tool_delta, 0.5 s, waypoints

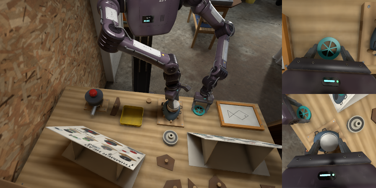R 218 758 537, 25 96 -15, -52 0 -85, 62. L 411 885 574, -6 95 -31, -98 0 21, 77. Base. Camera 902, 2 78 62, 100 -3 0

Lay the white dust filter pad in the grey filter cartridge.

R499500503500500500495 L500500501500500500486 B500500500
